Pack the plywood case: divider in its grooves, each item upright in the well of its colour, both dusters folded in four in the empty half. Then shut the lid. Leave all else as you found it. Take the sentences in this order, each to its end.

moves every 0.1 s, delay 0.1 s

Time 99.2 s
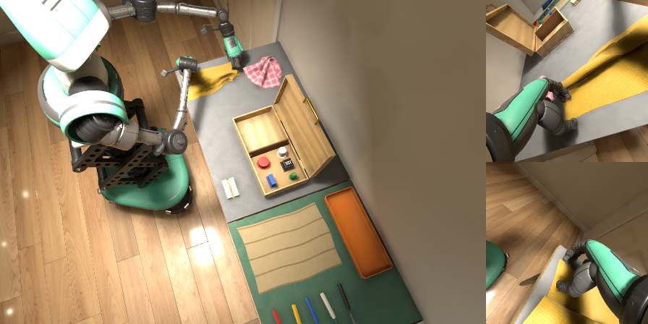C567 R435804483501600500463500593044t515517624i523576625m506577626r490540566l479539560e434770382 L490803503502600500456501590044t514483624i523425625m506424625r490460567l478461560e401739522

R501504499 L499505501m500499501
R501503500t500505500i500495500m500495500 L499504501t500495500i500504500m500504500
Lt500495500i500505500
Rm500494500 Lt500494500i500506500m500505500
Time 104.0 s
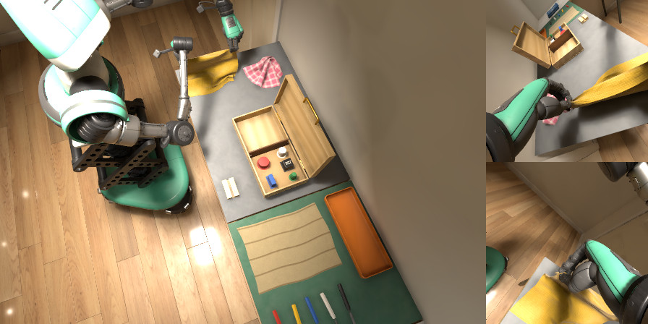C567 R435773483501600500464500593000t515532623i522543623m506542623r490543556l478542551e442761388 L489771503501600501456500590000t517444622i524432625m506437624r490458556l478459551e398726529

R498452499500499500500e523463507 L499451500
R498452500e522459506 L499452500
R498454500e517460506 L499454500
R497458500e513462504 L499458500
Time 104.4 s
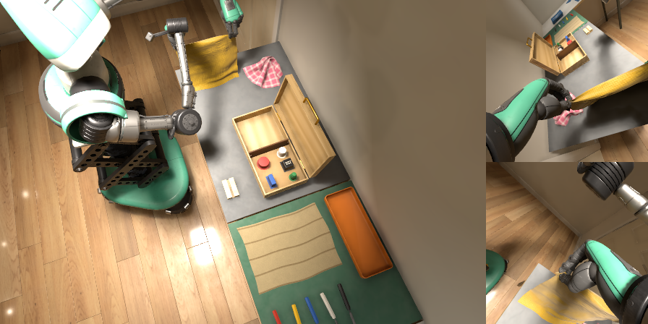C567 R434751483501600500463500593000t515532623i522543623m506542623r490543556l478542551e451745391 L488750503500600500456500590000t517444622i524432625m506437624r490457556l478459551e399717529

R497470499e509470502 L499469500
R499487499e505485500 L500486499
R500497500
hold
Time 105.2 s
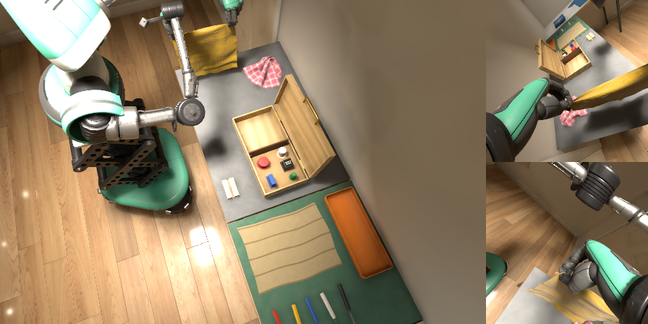C567 R434738483500600500463500593000t515532623i522543623m506542623r490543556l478542551e455733392 L488737503500600500456500590000t517444622i524432625m506437624r490457556l478459551e401711528

L500500500
hold
R499500500
hold
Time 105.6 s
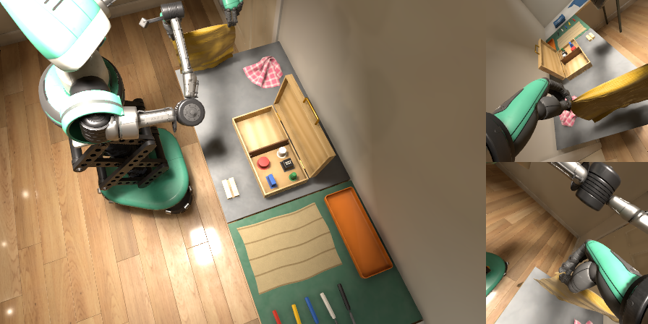C567 R434738483500600500463500593000t515532623i522543623m506542623r490543556l478542551e455733392 L488737503500600500457500590000t517444622i524432625m506437624r490457556l478459551e401711528

hold
hold
hold
hold
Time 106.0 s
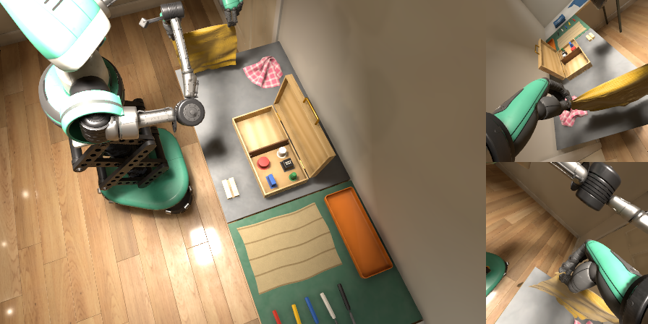C567 R433738483500600500463500593000t515532623i522543623m506542623r490543556l478542551e455733392 L488737503500600500457500590000t517444622i524432625m506437624r490457556l478459551e401711528

hold
hold
hold
hold
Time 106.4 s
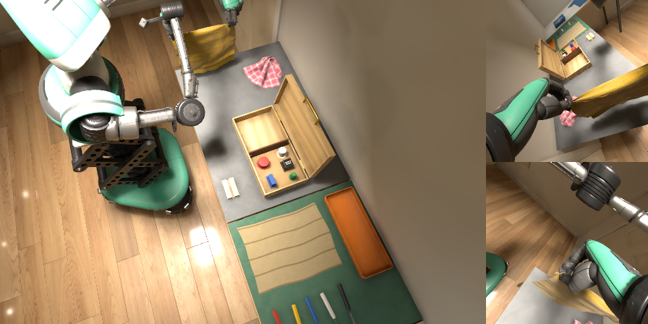C567 R433738483500600500463500593000t515532623i522543623m506542623r490543556l478542551e455733392 L488737503500600500456500590000t517444622i524432625m506437624r490457556l478459551e401711528

hold
hold
hold
hold
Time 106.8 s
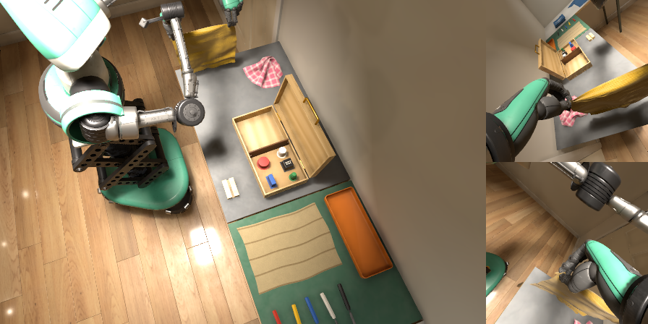C567 R433738483500600500463500593000t515532623i522543623m506542623r490543556l478542551e455733392 L488737503500600500456500590000t517444622i524432625m506437624r490457556l478459551e401711528

hold
hold
hold
hold
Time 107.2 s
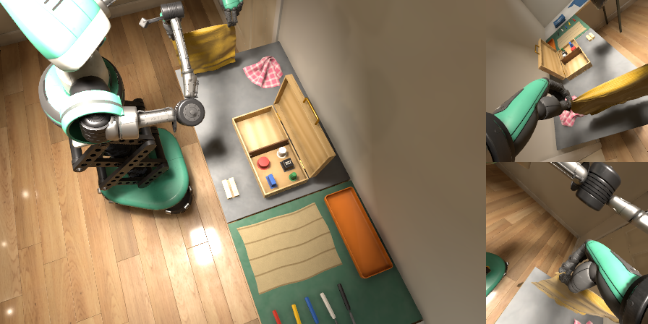C567 R433738483500600500463500593000t515532623i522543623m506542623r490543556l478542551e455733392 L488737503500600500456500590000t517444622i524432625m506437624r490457556l478459551e401711528

hold
hold
hold
hold
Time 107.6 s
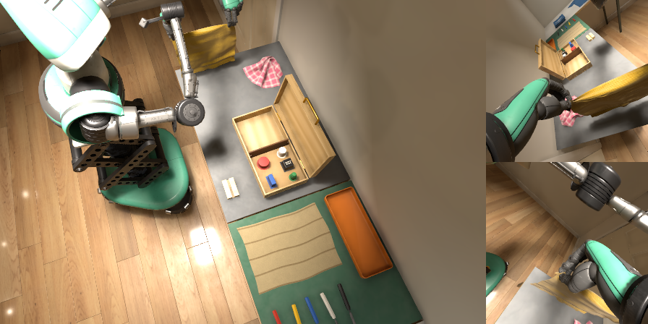C567 R433738483500600500463500593000t515532623i522543623m506542623r490543556l478542551e455733392 L488737503500600500457500590000t517444622i524432625m506437624r490457556l478459551e401711528

hold
hold
hold
hold
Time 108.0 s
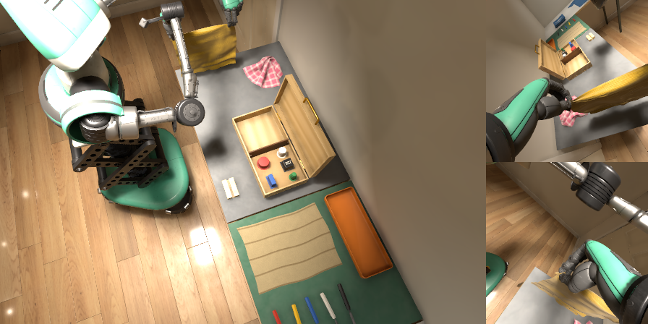C567 R433738483500600500463500593000t515532623i522543623m506542623r490543556l478542551e455733392 L488737503500600500457500590000t517444622i524432625m506437624r490457556l478459551e401711528

hold
hold
hold
hold
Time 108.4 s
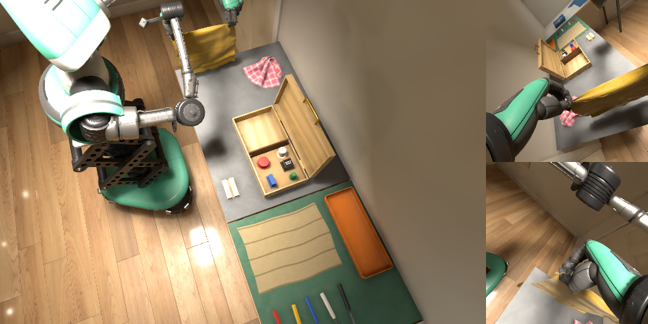C567 R433738483500600500463500593000t515532623i522543623m506542623r490543556l478542551e455733392 L488737503500600500457500590000t517444622i524432625m506437624r490457556l478459551e401711528

hold
hold
hold
hold
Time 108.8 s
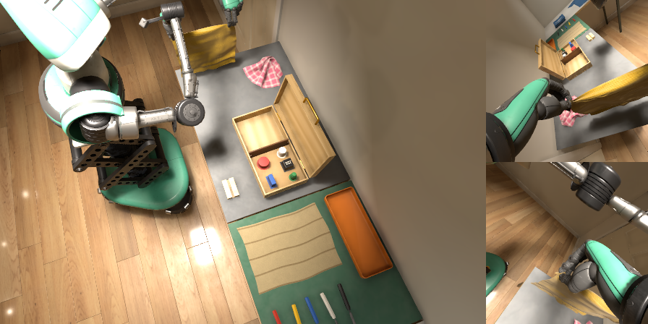C567 R433738483500600500463500593000t515532623i522543623m506542623r490543556l478542551e455733392 L488737503500600500457500590000t517444622i524432625m506437624r490457556l478459551e401711528

hold
R503509492 L503508492
R507518483 L506517484
R510523476 L508523476
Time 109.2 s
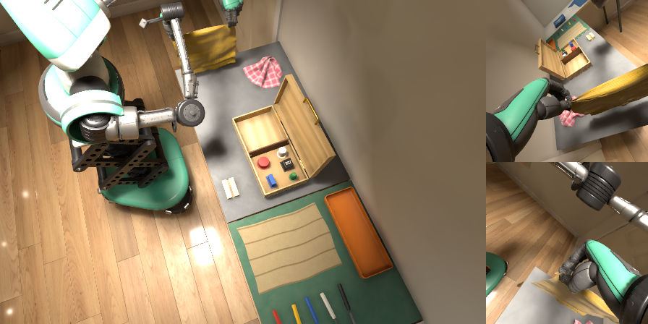C567 R434740482500600500463500593000t515532623i522543623m506542623r490543556l478542551e456734391 L488738502500600500456500590000t517444622i524432625m506437624r490457556l478459551e401712528

R512522472 L510523470
R512520468 L512520467
R513518466 L512518465
R513519465 L512518465e512505485
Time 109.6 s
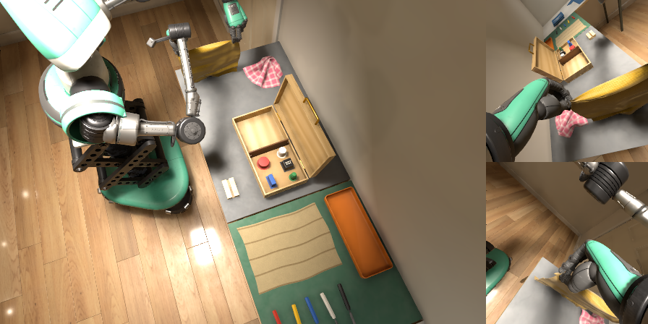C567 R439749470501600501463500593000t515532623i522543623m506542623r490543556l478542551e456742377 L493748490500600500457500590000t517444622i524432625m506437624r490457556l478459551e405716524

R513521466 L512520466e512505484
R512524468 L511523468e511508484
R511526470 L510527469e511511483
R511528472499500501500 L510528471e510511482
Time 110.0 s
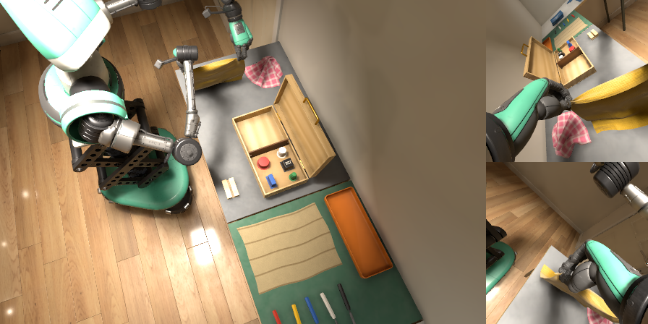C567 R444759455501600501463500593000t515532623i522543623m506542623r490543556l478542551e452747360 L498758475500600500457500590000t517444622i524432625m506437624r490457556l478459551e410719517

R510529473 L510529472
R510528474 L510528473
R509528475 L509528475
R508529480 L507528480
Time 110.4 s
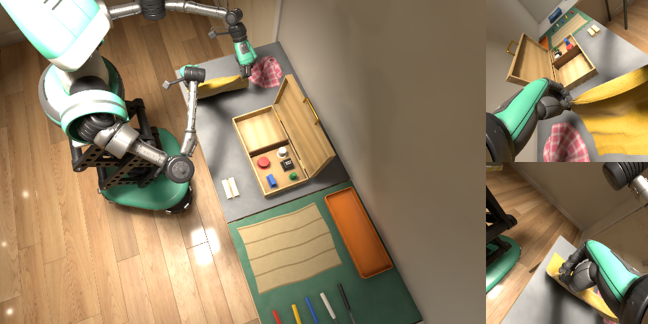C567 R448771443500600500463500593000t515532623i522543623m506542623r490543556l478542551e446751345 L503770462500600500456500590000t517444622i524432625m506437624r490457556l478459551e415724507

R505527489 L504527489
R497516509 L497517508
R490505526 L490505527
R488499533 L488499534e487500528
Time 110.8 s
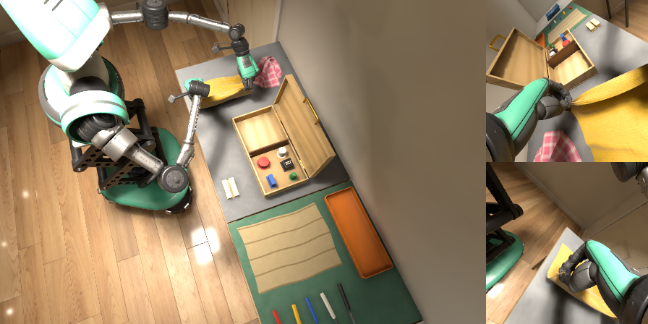C567 R450782438500600500463500593000t515532623i522543623m506542623r490543556l478542551e442753340 L504781458500600500456500590000t517444622i524432625m506437624r490457556l478459551e416729503

R489497529 L489497529e489498523
R493497516 L494497516
hold
hold
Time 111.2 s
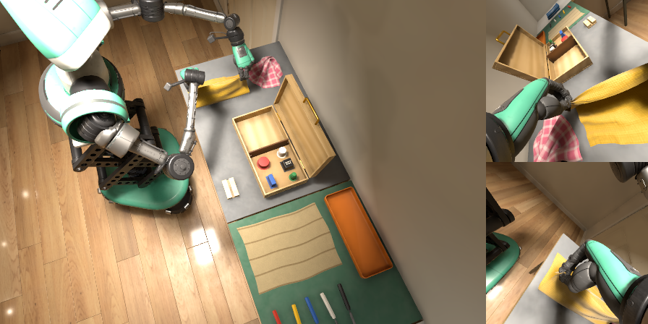C567 R446782450500600499463501593000t515532623i522543623m506542623r490543556l478542551e445756351 L500780470500600500456501590000t517444622i524432625m506437624r490457556l478459551e411729513

R500500499
hold
hold
R500500501
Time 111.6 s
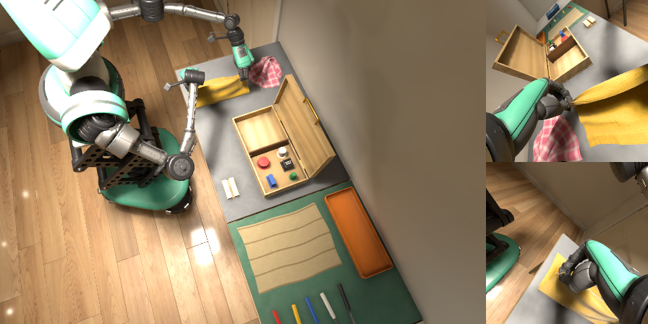C567 R446782450500600500463500593000t515532623i522543623m506542623r490543556l478542551e445756351 L500780470500600500456500590000t517444622i524432625m506437624r490457556l478459551e412729512

R501500501
hold
hold
hold
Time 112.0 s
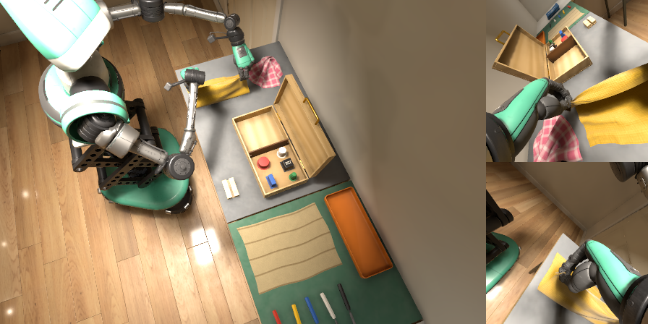C567 R446782450500600500463500593000t515532623i522543623m506542623r490543556l478542551e445756351 L500780470500600500456500590000t517444622i524432625m506437624r490457556l478459551e412729512

hold
hold
R497506511 L497506510500501500500
R494512522500501500500 L495512519
R491516529500502500500 L494516526500502500500
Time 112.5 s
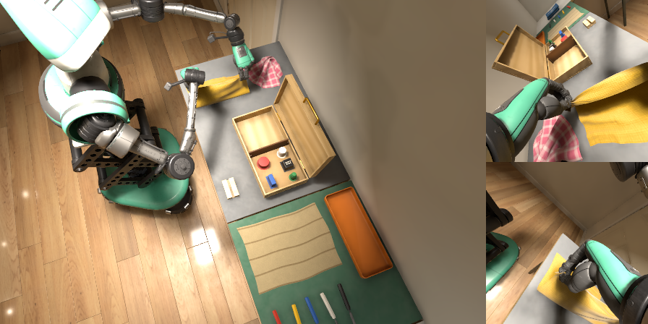C567 R446783452500600500463500593000t515532623i522543623m506542623r490543556l478542551e445756353 L499781471500600500457500590000t517444622i524432625m506437624r490457556l478459551e411730513

R491517530501503500500 L493516526
R493518526 L494518523500502500500
R495519520500501499500 L496519517500502500500
R497519510500501499500 L498520508
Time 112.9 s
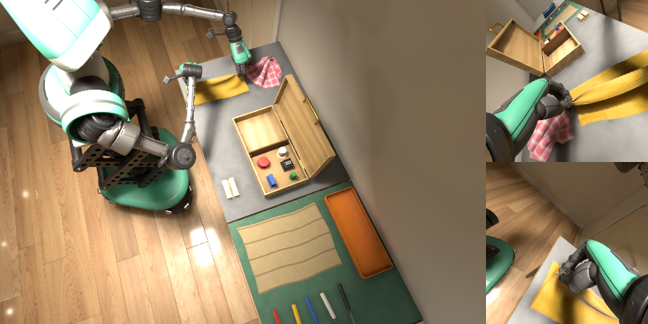C567 R442790464500600500466500594000t515532623i522543623m506542623r490543556l478542551e444760363 L497789482500600500459500591000t517444622i524432625m506437624r490457556l478459551e408733516

R499518502 L499518501
R501517497 L500517498
R501515497t504531487 L501515498m499516493
R500509498t502523492i498497498m499498497r500499502l500499501 L501509498t501488493i498511498m500510496r500501502l500500501
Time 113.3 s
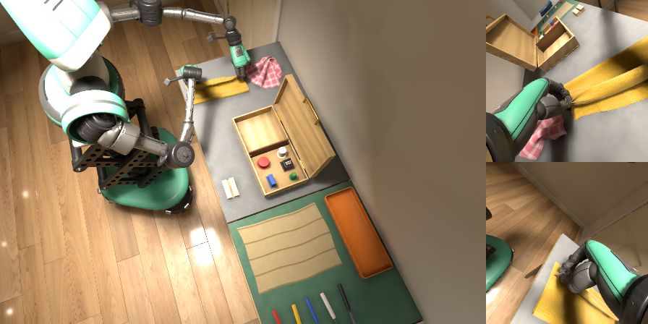C567 R442799466500600500467501594000t515532623i522543623m506542623r490543556l478542551e442763364 L496797484500600500460500592000t517444622i524432625m506437624r490457556l478459551e408737514

R500503500t501505499i502514503m501515502r500499503l501499503 L500503499t499513501i499504499m500500499r500502506l501502505
Rt500492501i503525502m501525503r500498508l501497506 Lt499527503i500498501m501493501
Rt499487502i501523501m502521502r500498507l501498507 Lt499526502m500491501l501502507
Rm501516501 Lt498523502r500500502
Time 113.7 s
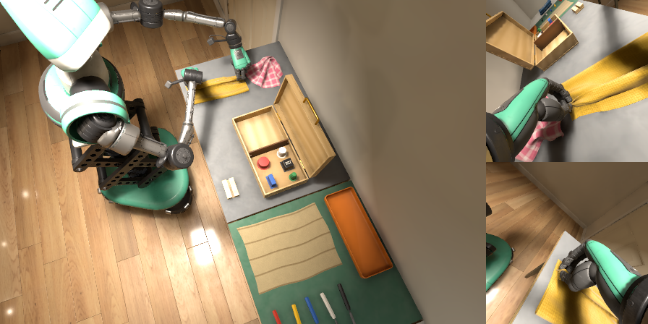C567 R442801466500600500467501594006t516535623i524556626m505556624r490542560l479540554e442764364 L497800484500600500460500592005t516455623i523434625m506437624r490459561l479460555e408738513

Rt500495500m500507500r500499503l500500502 Lt499512500r500500502l500500503
Ri500501500l500500501 Lt499505500r500500502
Rr500500501 Lr500500502
Lr500500502
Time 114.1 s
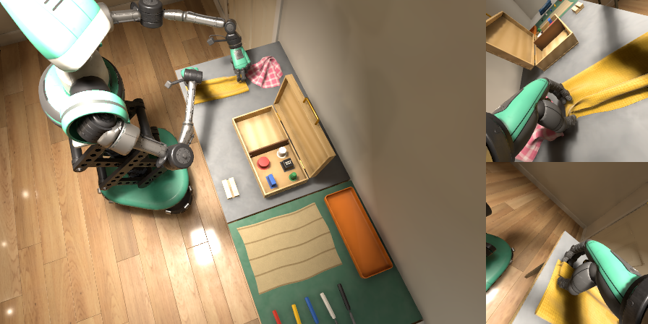C567 R442801466500600500467500594032t515523624i524571626m506571625r490540566l479539559e442764364 L497800484500600500460500592032t515477624i524430626m506429625r490459564l479461559e408738513

hold
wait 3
Rt500499500m500501500 L499499501t500501500i500498499m500499500
R498498505 L498498505
R496494510t500497500i500503499m500503500 L496495510t500503500i500497500m500498500
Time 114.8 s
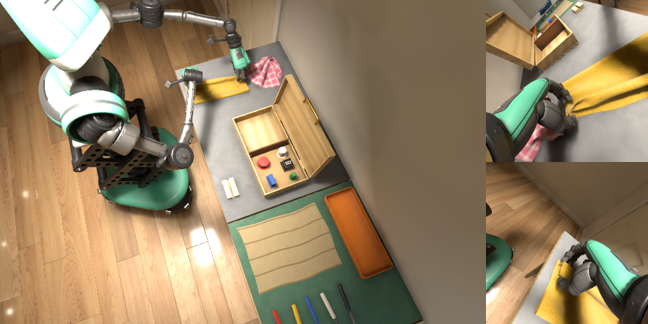C567 R442801466500600500467500594033t515523624i524571626m506571625r490540566l479539559e442764364 L496799484500600500460500592033t515477624i524429625m506429625r490459565l479461560e408738513

R495485511t500494500i500505499m500505500 L496485511t500506500i500495500m500495500e495491511
R496477509i500505500 L496476510e496487513
R497473506 L497473507i500497500
R498476504 L498477504
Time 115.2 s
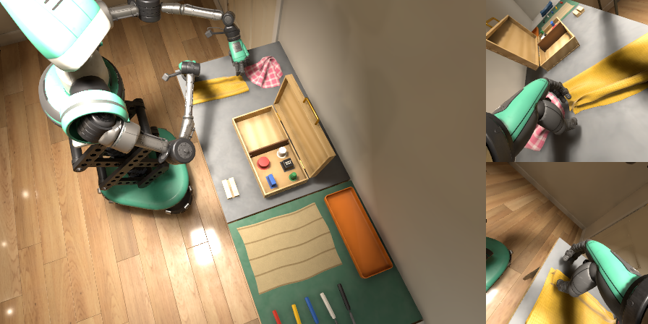C567 R440794471501600500467500594043t515518624i524576625m506576625r490540566l479539559e443762368 L495792488500600500460500592043t515482624i524424625m506424625r490459565l479461560e406735518

R499486502 L499485502
R499495500
hold
R500500500 L500500500
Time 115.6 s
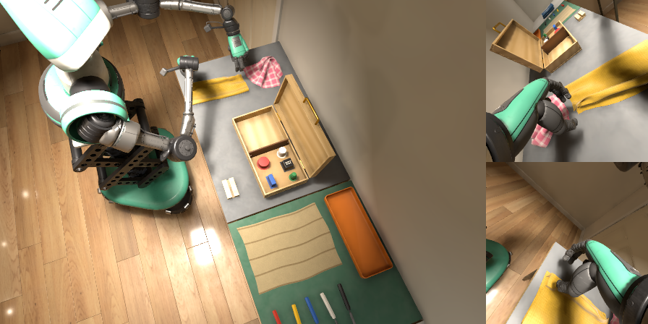C567 R440789472500600500467500594044t515517624i524576625m506576625r490540566l479539559e445760370 L494787489500600500460500592044t515483624i524424625m506424625r490459565l479461560e405732520

R501500500500501500500 L499499501500499500500
R508499499500507500500 L494495508500493500500
R516499498500514500500 L488490516500486500500
R520498498500517500500 L485488520500483500500
R521498498500518500500 L484487520500482500500
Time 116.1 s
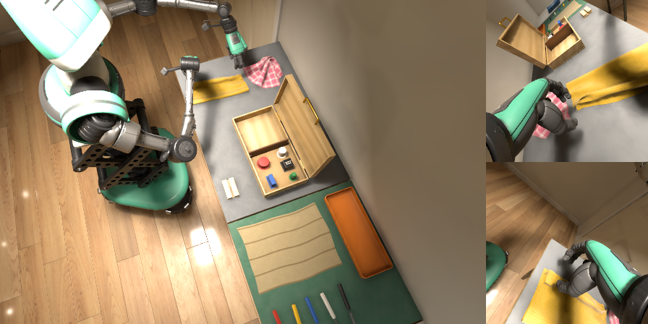C567 R444789471500600500477500597044t515517624i524576625m506576625r490540566l479539559e445761369 L492785493500600500451500587044t515483624i524424625m506424625r490459565l479461560e400732525

R522499497500519500500 L484487520500482500500e472490524
R522499497501519500500 L484487520499482500500e472489522
R522498498501519500500 L485487520499482500500
R522499499500518500500 L485488519500483500500
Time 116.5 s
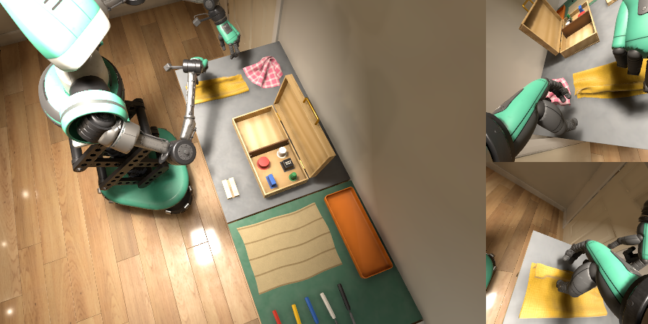C567 R453788470500600500505500600044t515517624i524576625m506576625r490540566l479539559e444761366 L485779502501600500429500570044t515483624i524424625m506424625r490459565l479461560e388728536

R522500500500518499500 L485487519500483500500
R522500500500519499500 L484488520499482500500
R522500500500519500500 L485487520500482500500
R522500500500518500500 L486488518500484501500
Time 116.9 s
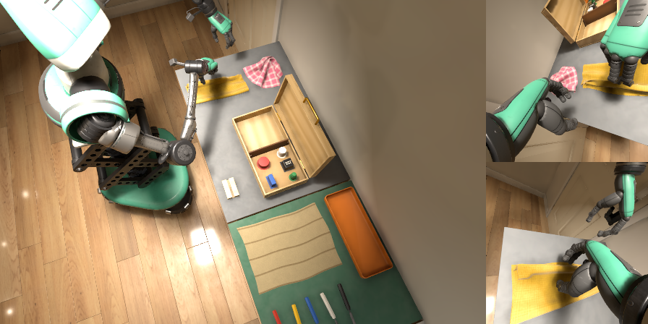C567 R463788470500600500532500595044t515517624i524576625m506576625r490540566l479539559e444761367 L478774510501600500413501548044t515483624i524424625m506424625r490459565l479461560e376725543

R522501501500518500500 L492493511500490501500
R523502501500519499500
R523501502500519499500 L500500500500500500500
R523501502500518500500
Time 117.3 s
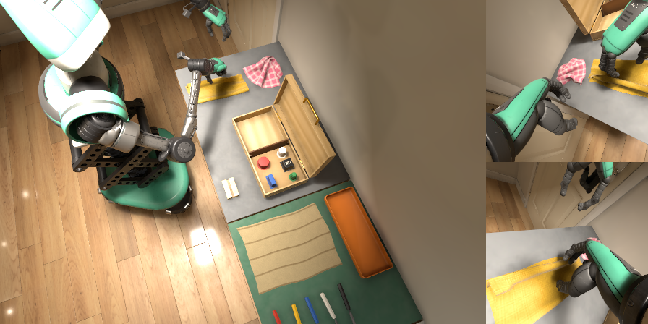C567 R473789470500600500558500582044t515517624i524576625m506576625r490540566l479539559e444762370 L475771515500600500406500534044t515483624i524424625m506424625r490459565l479461560e371723545

R522502503500518500500
R522503504500518499500
R523503504500518499500e502495516
R523503505500519500500e503494517
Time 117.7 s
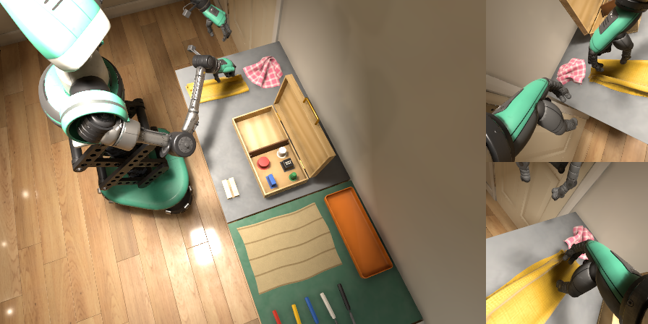C567 R483790471500600500578500563044t515517624i524576625m506576625r490540566l479539559e444762377 L475771515501600500406501534044t515483624i524424625m506424625r490459565l479461560e371723545

R523503505500519500500
R523503505500518500500
R522503505500517499500
R519503504500516499500
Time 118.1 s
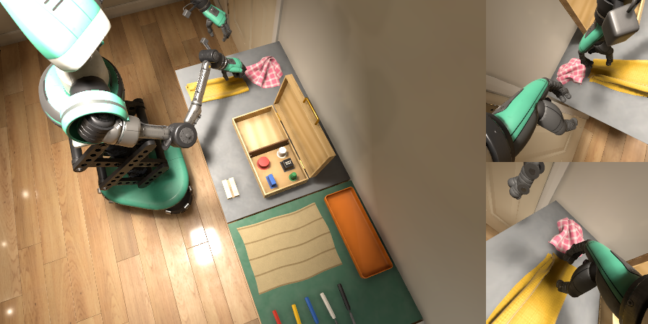C567 R494791473499600500592501539044t515517624i524576625m506576625r490540566l479539559e444759385 L475771515500600500406501534044t515483624i524424625m506424625r490459565l479461560e371723545

R511502502500509499500
R503500501500503499500
hold
hold
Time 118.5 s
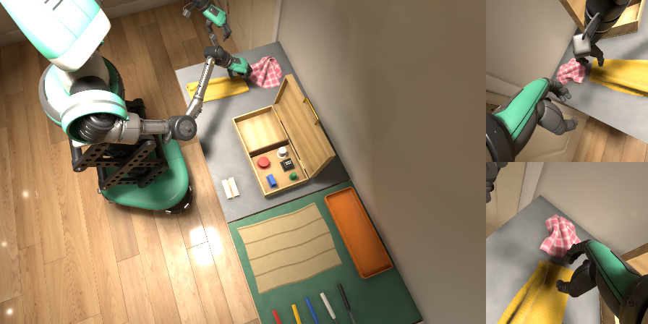C567 R499792474500600500597500524044t515517624i524576625m506576625r490540566l479539559e444757390 L475771515501600500406501534044t515483624i524424625m506424625r490459565l479461560e371723545

R500501500
R500509500500499500500
R501518501
R501523501500499500500
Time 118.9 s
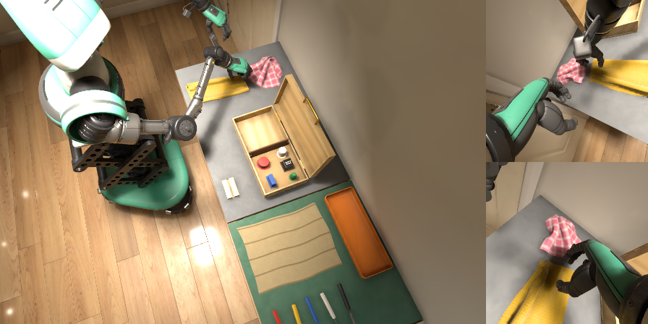C567 R499794474501600500597499525044t515517624i524576625m506576625r490540566l479539559e444758390 L475771515501600500406501534044t515483624i524424625m506424625r490459565l479461560e371723545

R500523501
R500519501500499499500
R500514501
R500509500500500500500
